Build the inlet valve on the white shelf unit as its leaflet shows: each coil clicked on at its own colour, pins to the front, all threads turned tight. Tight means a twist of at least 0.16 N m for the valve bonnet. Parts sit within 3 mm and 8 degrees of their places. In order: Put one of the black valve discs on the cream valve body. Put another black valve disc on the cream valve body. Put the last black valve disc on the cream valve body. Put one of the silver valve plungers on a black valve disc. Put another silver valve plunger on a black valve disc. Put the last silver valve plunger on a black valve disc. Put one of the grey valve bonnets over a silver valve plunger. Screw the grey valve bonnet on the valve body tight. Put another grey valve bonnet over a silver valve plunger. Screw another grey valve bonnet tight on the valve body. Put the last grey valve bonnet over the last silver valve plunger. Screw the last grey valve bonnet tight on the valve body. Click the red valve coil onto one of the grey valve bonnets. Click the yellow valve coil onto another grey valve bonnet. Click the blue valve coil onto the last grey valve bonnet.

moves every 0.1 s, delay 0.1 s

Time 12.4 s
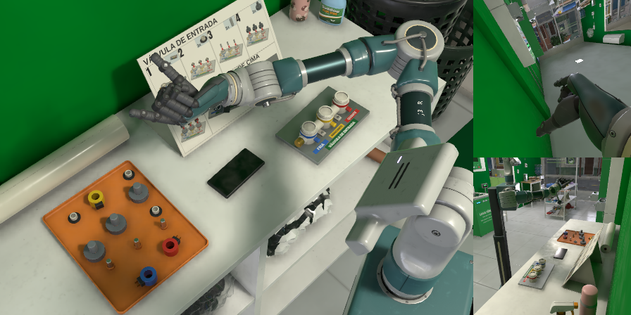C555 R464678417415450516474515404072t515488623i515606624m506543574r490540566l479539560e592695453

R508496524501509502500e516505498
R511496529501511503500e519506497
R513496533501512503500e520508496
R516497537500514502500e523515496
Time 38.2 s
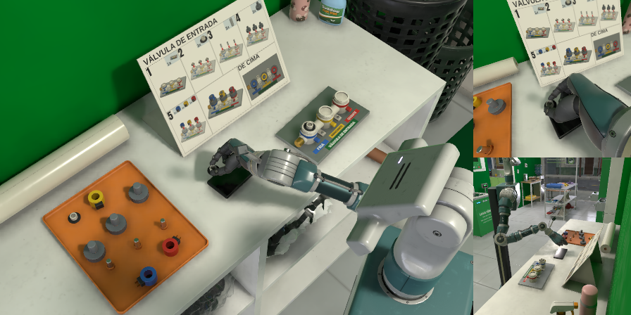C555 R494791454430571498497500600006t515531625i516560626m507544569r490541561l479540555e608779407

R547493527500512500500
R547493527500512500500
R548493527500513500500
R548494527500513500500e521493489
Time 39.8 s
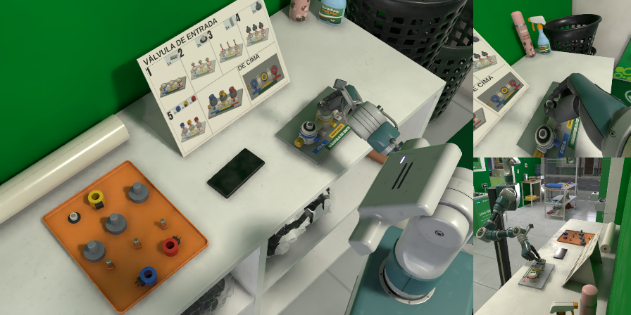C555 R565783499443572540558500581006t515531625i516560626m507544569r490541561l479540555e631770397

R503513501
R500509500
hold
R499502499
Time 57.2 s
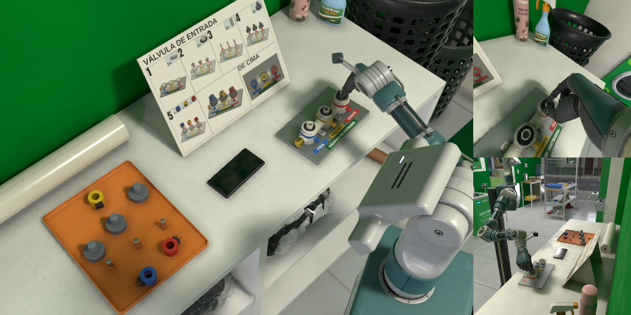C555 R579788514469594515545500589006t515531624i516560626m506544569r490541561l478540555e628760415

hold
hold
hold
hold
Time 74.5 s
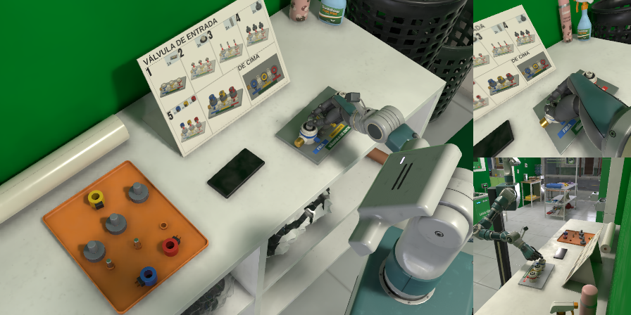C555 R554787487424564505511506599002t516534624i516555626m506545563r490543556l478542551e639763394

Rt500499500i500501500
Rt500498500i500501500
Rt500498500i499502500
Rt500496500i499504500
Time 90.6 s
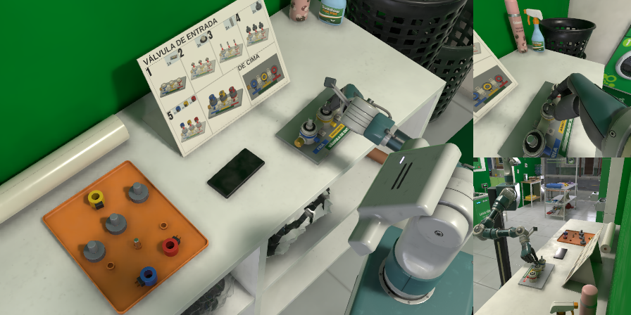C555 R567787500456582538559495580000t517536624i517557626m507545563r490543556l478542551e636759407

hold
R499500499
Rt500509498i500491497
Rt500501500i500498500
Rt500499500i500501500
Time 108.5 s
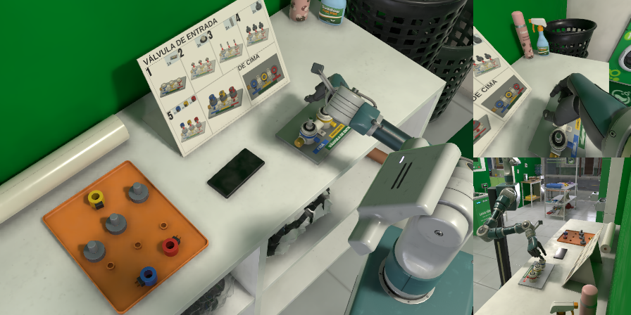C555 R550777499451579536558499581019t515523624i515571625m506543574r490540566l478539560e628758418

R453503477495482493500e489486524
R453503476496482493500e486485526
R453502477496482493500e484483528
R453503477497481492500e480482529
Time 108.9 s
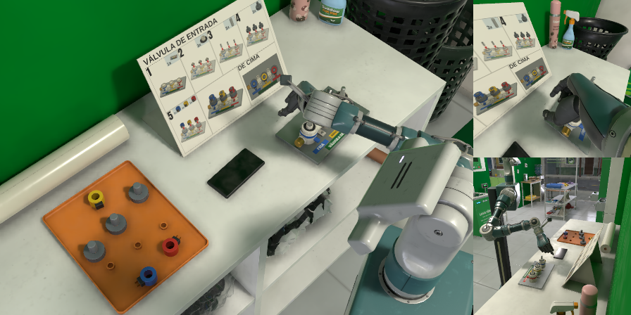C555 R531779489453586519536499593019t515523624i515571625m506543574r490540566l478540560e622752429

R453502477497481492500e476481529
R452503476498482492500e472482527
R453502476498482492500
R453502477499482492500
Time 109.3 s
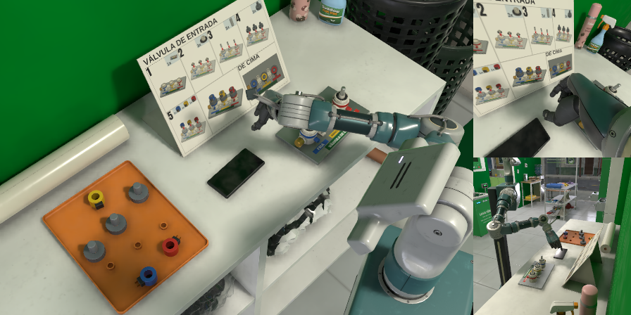C555 R512781480461592505511500599019t515523624i515571625m506543574r490540566l478540560e610745440

R453503477500482492500
R452503476500482492500
R452502475501482493500
R452502475501482493500
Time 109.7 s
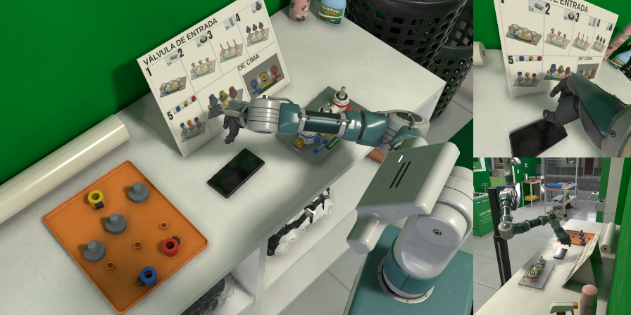C555 R492783470472596496485500599019t515523624i515571625m506543574r490540566l478540560e592750443

R452503475502482492500
R452503475503482492500
R453502475503482493500
R455502476503483494500
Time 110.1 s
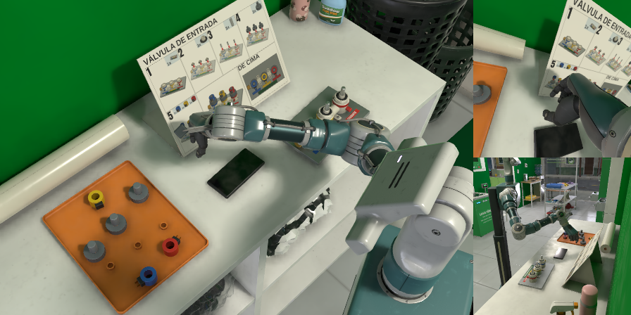C555 R473784460485599493460500592019t515523624i515571625m506543574r490540566l478540560e572755441

R458502477504484494500
R461503479504486495500
R466502482504488496500
R471501484503489496500
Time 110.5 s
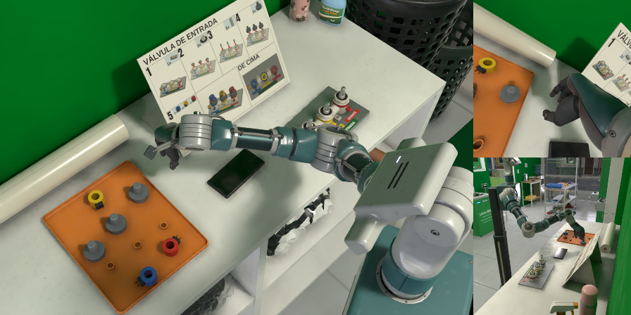C555 R457786452495600496442500581019t515523624i515571625m506543574r490540566l478540560e556756437

R476500486503491497500
R481501488502492498500
R486501491502494499500
R490500493501496499500
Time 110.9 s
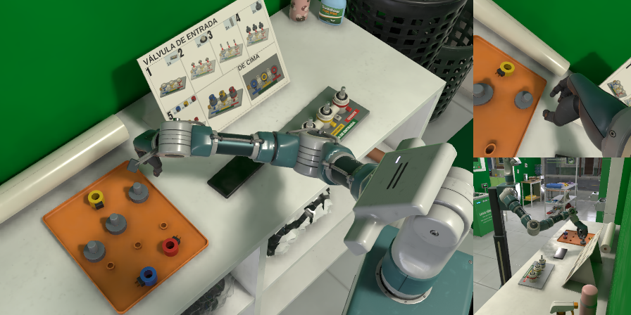C555 R448787447499600499433500574019t515523624i515571625m506543574r490540566l478540560e547755434

R494499495501498499500
hold
hold
hold
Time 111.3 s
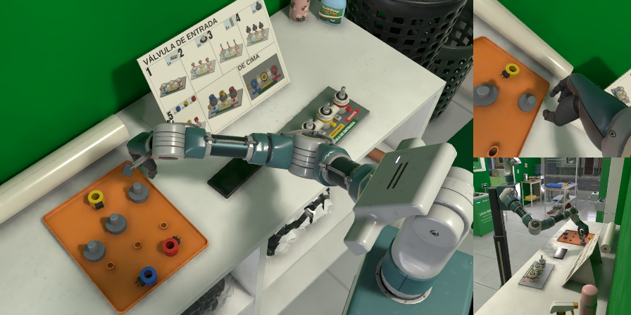C555 R447786446500600500431500573019t515523624i515571625m506543574r490540566l478540560e545755433

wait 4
R499503496
R497507494
R493513491
R490515490
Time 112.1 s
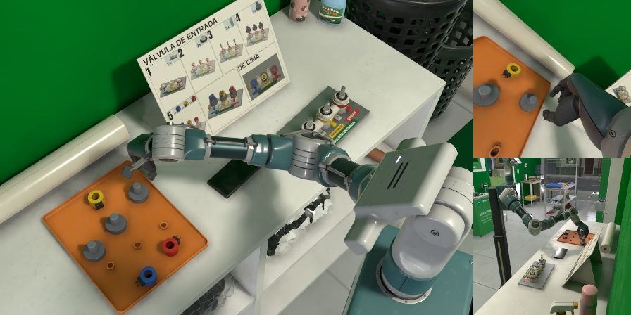C555 R446789445500600500431500573019t515523624i515571625m506543574r490540566l478540560e544756432

R490516489
R492515491e494503495
R495513492
R497510495
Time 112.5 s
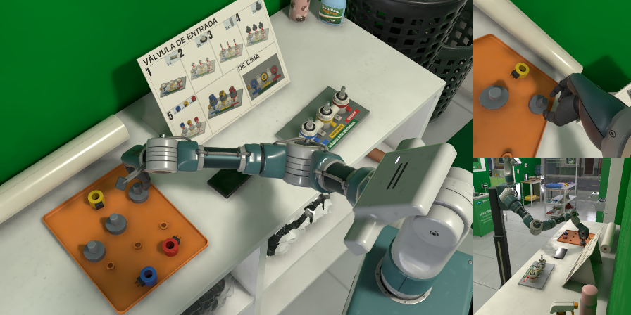C555 R442796441501600500431501573019t515523624i515571625m506543574r490540566l478540560e542757429

R498507496
R499505497
hold
R500500498
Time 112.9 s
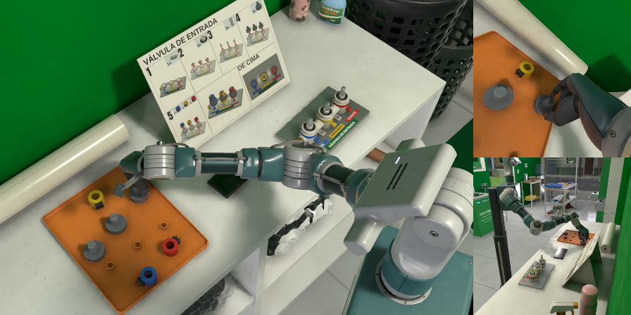C555 R441798440500600500431500573019t515523624i515571625m506543574r490540566l478540560e541758428

hold
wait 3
R499498498t500503500i500497500
Rt500505500i500495500
Rt500505500i500495500
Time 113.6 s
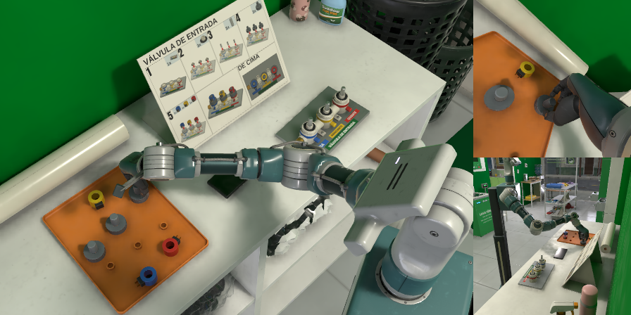C555 R440798440500600500431500573016t515525624i515569626m506543574r490540566l478540560e541758428

Rt500505500i500494500
Rt500504500i500494500
Rt500504500i500494500
Rt500504500i501494500
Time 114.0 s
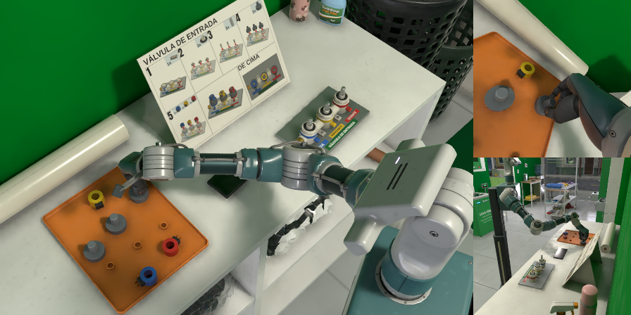C555 R440798440500600500431500573008t515530625i515563626m506543574r490540566l478540560e541758428

Rt500502499i500497499
Rt500506498i501493497m500500499r500500499l501500499
Rt501511497i502489496m500500497r500500497l501500497
R501499499t501513496i502488496
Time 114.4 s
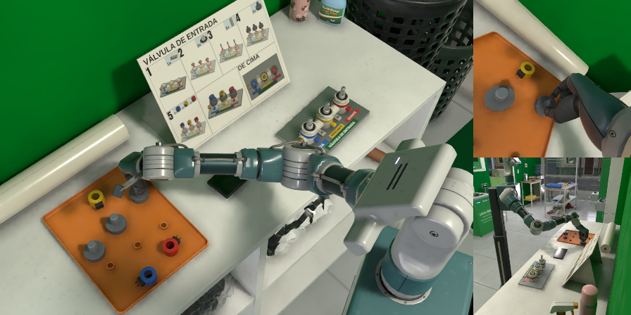C555 R440798440500600500431500573006t515531624i516561625m506544573r490540565l479540559e541758428

R501494499t501514496m500500497r500500497l501500497
R502488499i501488496m500500497r500500497l501500498
R506479501500501500500t501508498i501492498m500500497l501500498
R514474504500503500500t501506499i501495499m500500497r500500497l500500498
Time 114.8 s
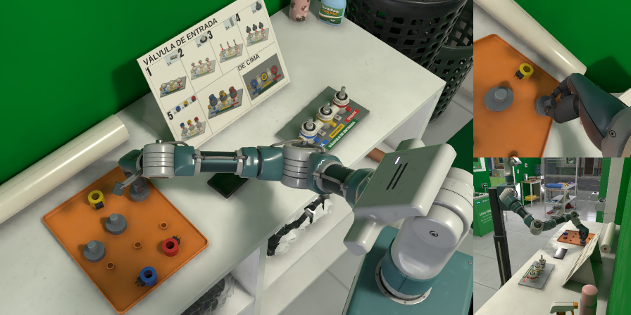C555 R441794440500600500432500573006t515532624i515561625m506544569r490540561l479540555e541757429

R528476509500506500500m500500497l500500498
R542482515500509500500i501494498m500500497r500501498l500501498
R551487519500511500500t501507498i501492498r500501498
R553488520500511500500t501509497i501491497m500501498l500501499e541495519
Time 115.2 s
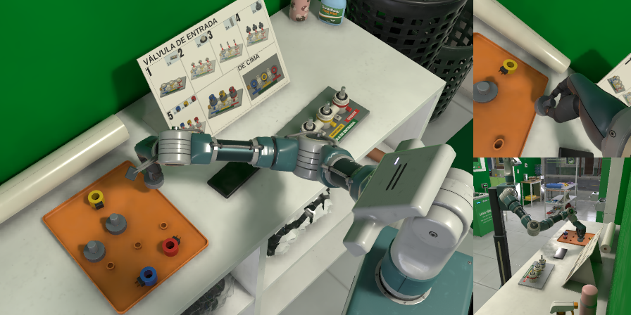C555 R456786447499600500441500581006t515531624i516561625m507544566r490541559l479541553e553756435

R554489520500512499500t501511497i501490497m500501498r500501498l500501498
R554488520500512499500t501512496i501488496m500501498
R554488520500512499500t501513496i502487496r500501499
R554489520499512499500t501514496r500501499
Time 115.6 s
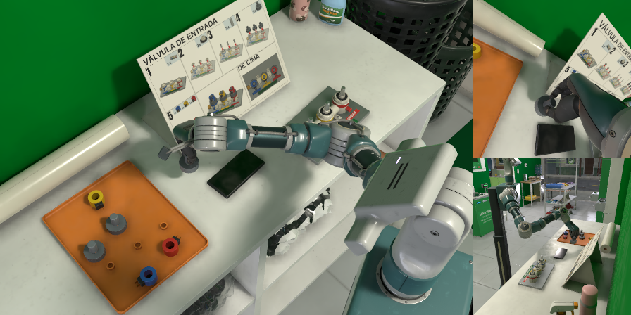C555 R478781456499600500455499589006t515532624i515561625m507545563r490542557l478541551e571753442

R554489520499512499500t501513496i502486495
R554488520500512499500r499501499
R554488520500512499500e548470510
R553489520500512500500
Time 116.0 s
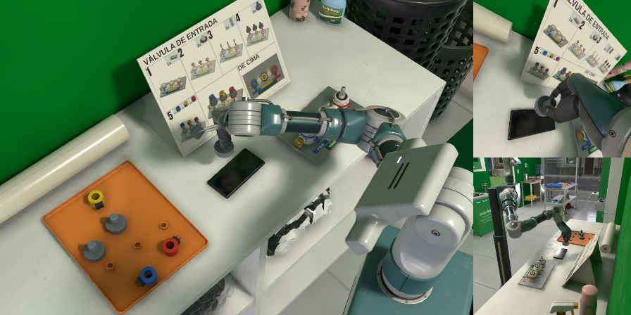C555 R500777465500600500471500596006t515532624i516560625m507545563r490543556l478542551e590744447

R551489519500511500500
R548490517500510499500t501509497i501491497m500500499
R540491514500509499500t501508498i501493498e534431505
R527493509500506499500t501509497i501491497e516415507
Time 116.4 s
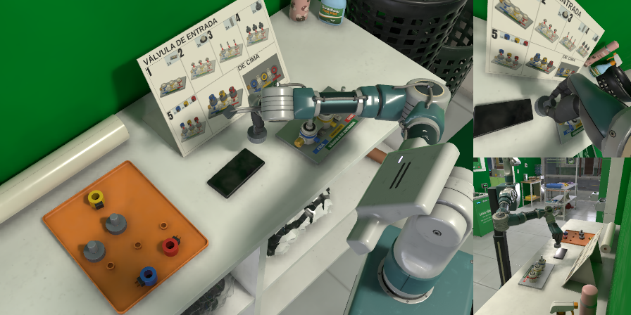C555 R520773473500600500485500599006t515532624i515561625m507545563r489543556l478542551e607722449

R521494506499505499500t501511497i502489497e503411502
R522494507499506500500t501512496i502488496e503427495
R526493510500507500500t501514496i502487496
R535493513500508500500t501511497i501489496
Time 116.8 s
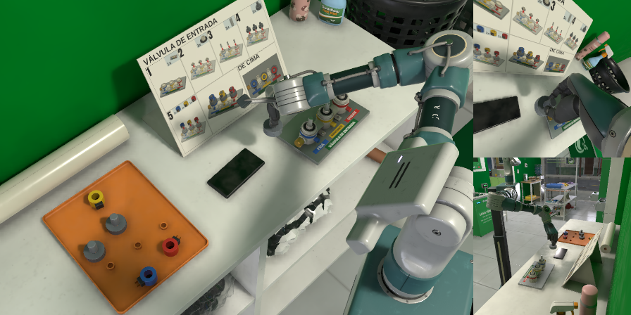C555 R529771477500600500493500600006t515532624i516560625m507545562r489543556l478542551e609692448

R544490516500510500500t501510498i501490497
R547489517500510500500t501508498i501491497
R543491515500509500500t501507498i501493498
R533501512500507499500t501506498i501495498m500500501
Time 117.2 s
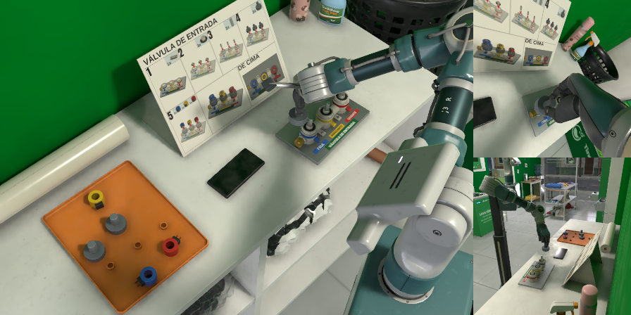C555 R547767484499600500506500600006t515531624i515560625m507545562r489543556l478542551e613673440

R524511508500505499500m500500502r500500501l500500501
R513518504500503500500
R505519501500502500500t500506499r500500501
R500516499m500499501r500500501
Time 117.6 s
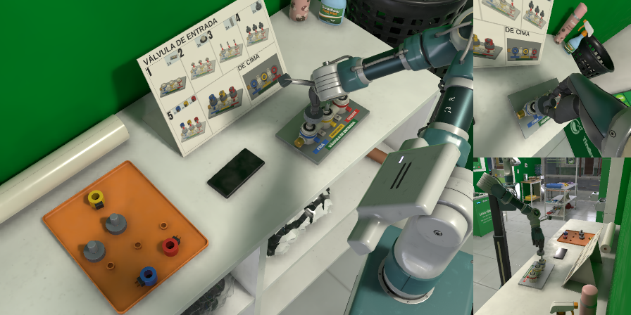C555 R553773487499600500512501599007t516532624i516561625m507545564r490543557l478542552e614674440

R500511498
hold
hold
hold
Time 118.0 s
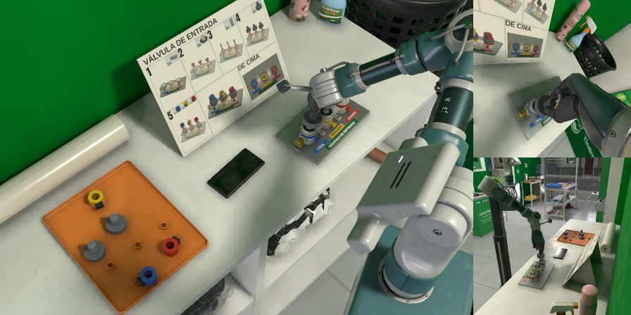C555 R553776486500600500512500599006t515532624i516561625m507544565r490543558l478542552e613677441

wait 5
R500500499
R499500500
R498501501
R497501501499500499500
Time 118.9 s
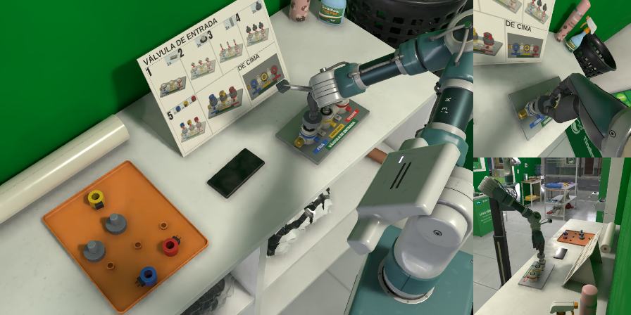C555 R553777487500600500512500599006t515532624i516561625m507544565r490543558l478542552e613677442

R498501500
R499502499
R500503499
R500504498
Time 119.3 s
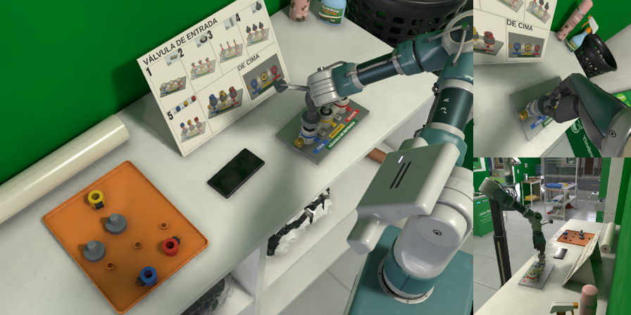C555 R552778487501600499512501599006t515532624i516561625m507544565r490543558l478542552e613679443

R500504498
R500505498
R501505499
R501505499
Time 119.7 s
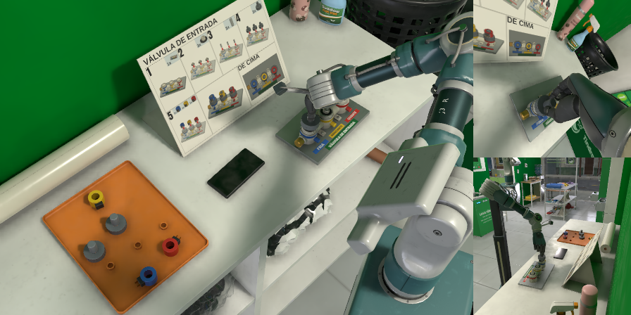C555 R552780487501600499512501599006t515532624i516561625m507544565r490543558l478542552e613681443

R500505498
R500506498
R500505498
R500505499
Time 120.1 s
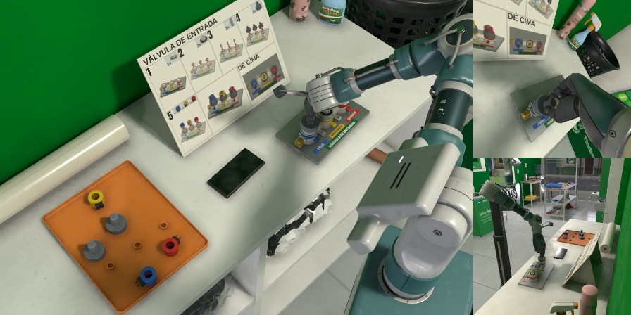C555 R552783487501600499512501599006t515532624i516561625m507544565r490543558l478542552e612683444

R500504499
hold
R501500498
hold
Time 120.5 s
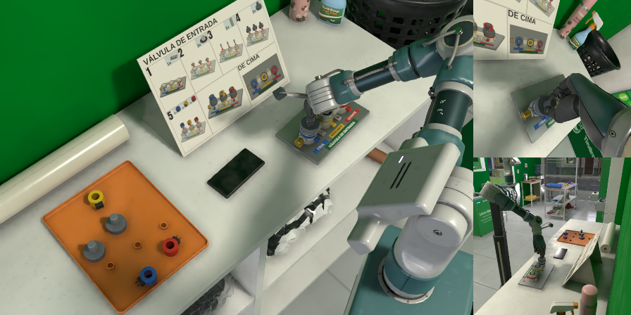C555 R552784487501600499512501599006t515532624i516561625m507544565r490543558l478542552e612684445

hold
Rt501512497i502488497
Rt500502499i500498499m500500502r500500501l500500501
Rt500495500i500505500m500500503r500499502l500499502
Rt497495500i502505500m500500503r500499503
Rt492498500i507502500m500500502l501500502
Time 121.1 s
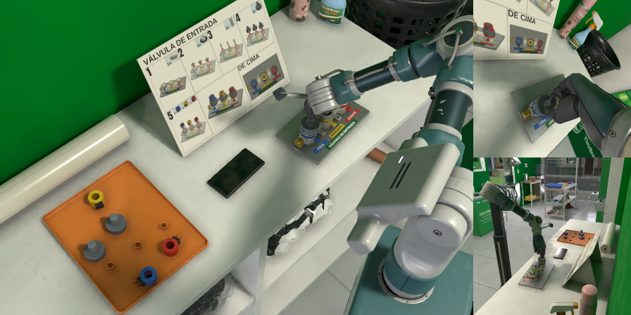C555 R552784487501600499512501599011t515529624i516565625m507544567r490542560l478541554e612684445

Rt488503500i511497500m500500502r500500502
Rt488506500i511494500m500500502r500500502l500500502
Rt494507500i506493500
Rt502509500i499491499m500500501
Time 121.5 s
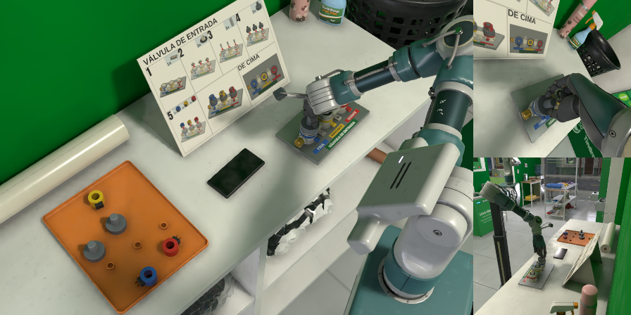C555 R552784487501600499512501599004t501533624i529560625m507544570r490542562l478541556e612684445

Rt509512499i495488497m500500501r500500501
Rt510512498i494488496
Rt511507499i496493497m500500501l501500501
Ri496493497r500500501
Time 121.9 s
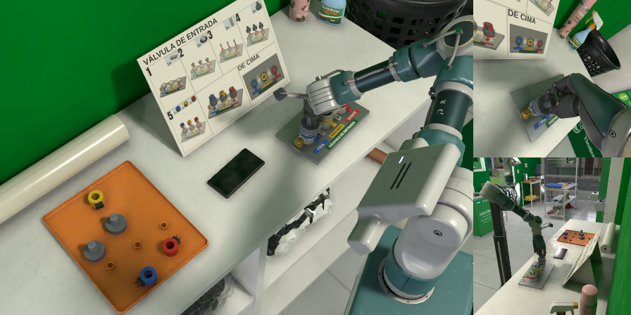C555 R552784487501600499512501599000t504537625i526555625m507544571r490541563l478541556e612684445

Rt511508498i495493497
Rt511509497i495493496
Rt512510497i495492496m500500501
Rt512511496i495491496
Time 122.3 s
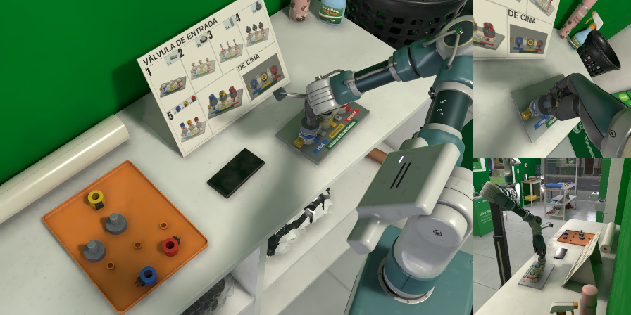C555 R552784487501600499512501599002t507534624i522558625m507544571r490542564l478541557e612684445

Rt512512496
hold
Ri500489496
Rt504498500i498503500
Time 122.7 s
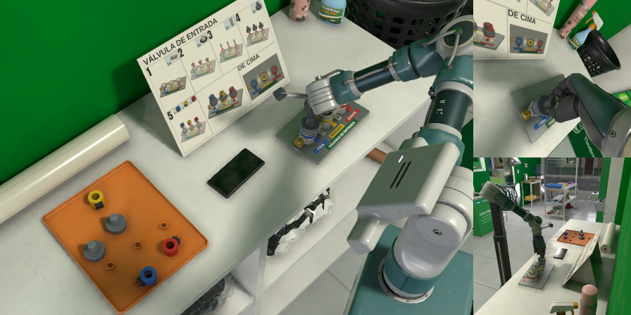C555 R552784487501600499512501599005t514532625i517560625m507544572r490542564l478541557e612684445

Rt502495500i498506500
Rt501495500i499505500
Rt495497500i505502500
Rt489502500i511498500
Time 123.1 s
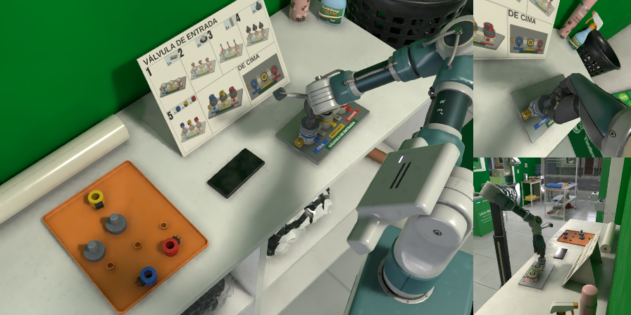C555 R552784487501600499512501599013t515527625i517566625m507544572r490542564l478541557e612684445

Rt486506500i513494500
Rt490508500i509493500
Rt498509499i502492499
Rt506511499i496490498
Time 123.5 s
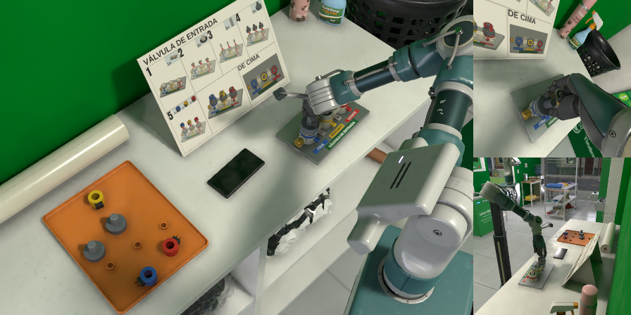C555 R552784487501600499512501599001t502535625i529558625m507544572r490542564l478541557e612684445

Rt510512498i493488496
Rt511508499i495492497
Ri496493497
Rt511507498i496493497
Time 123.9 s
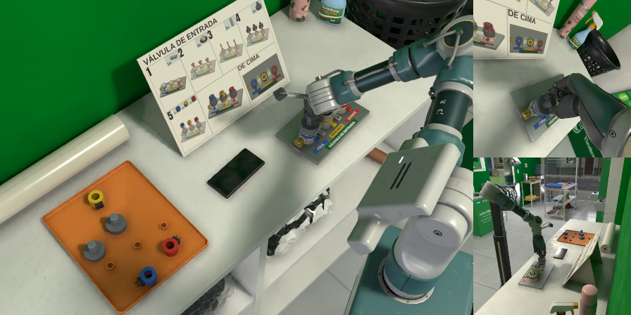C555 R552784487501600499512501599000t504536625i525555625m507544572r490542564l478541557e612684445

Rt512508498i496493497
Rt512509497i495493496
Rt512510497i495492496
Rt511512496i495491496
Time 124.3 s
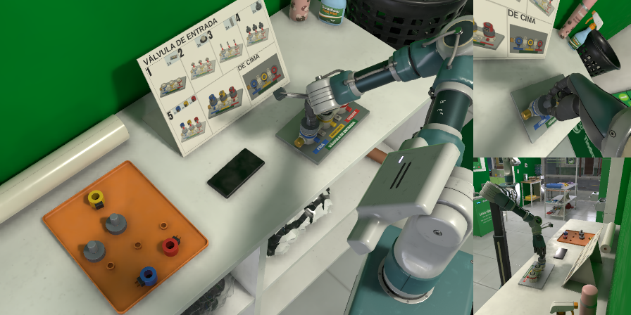C555 R552784487501600499512501599003t509533625i521559625m507544572r490542564l478541557e612684445

Rt511513496
hold
R500499498t504499499i498502500
Rt503496499i499505500
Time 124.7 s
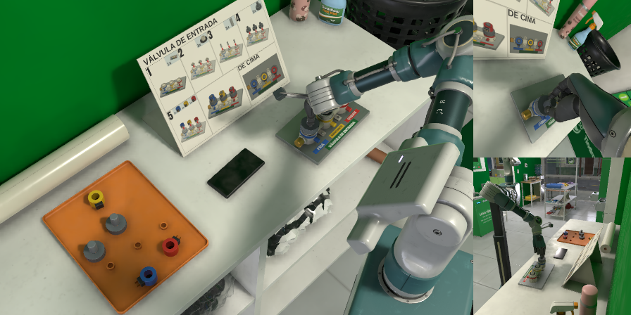C555 R552784487501600499512501599006t515532625i516561625m507544572r490542564l478541557e612684445

Rt502495500i499505500
Rt497497500i502503500
Rt491500500i508500500
Rt486504500i512496500
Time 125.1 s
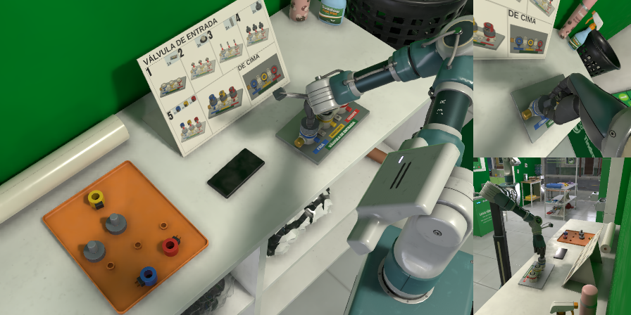C555 R552784487501600499512501599012t513528624i519566625m507544572r490542564l478541557e612684445

Rt487507500i511494500
Rt494508500i505493500
Rt503510499i498490498
Rt509512499i494488497
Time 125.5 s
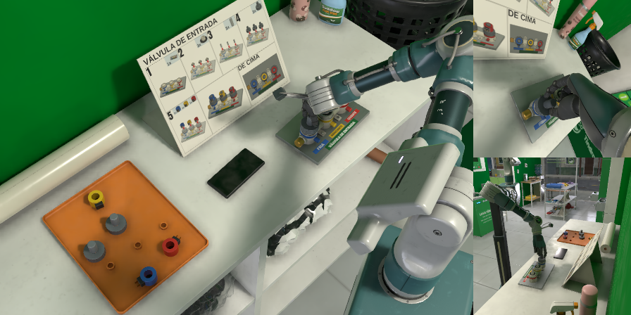C555 R552784487501600499512501599000t502536624i528557625m507544572r490542564l478541557e612684445

Rt512508499
hold
Rt511508499i496493497
Rt511508498
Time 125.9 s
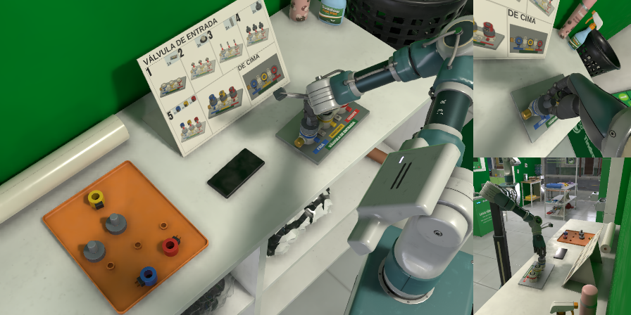C555 R552784487501600499512501599000t505536625i525556625m507544572r490542564l478541557e612684445

R500500499t512509497i495493496
Ri495492496
Rt512511496i495492496
Ri496491496
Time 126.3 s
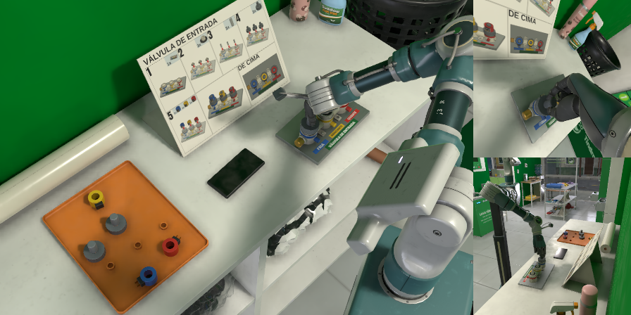C555 R552784487501600499512501599004t509532625i520559625m507544572r490542564l478541557e612684445

Rt511513496
Rt505500500i498502500
Rt503498500i499503500
Rt502495500i499505500
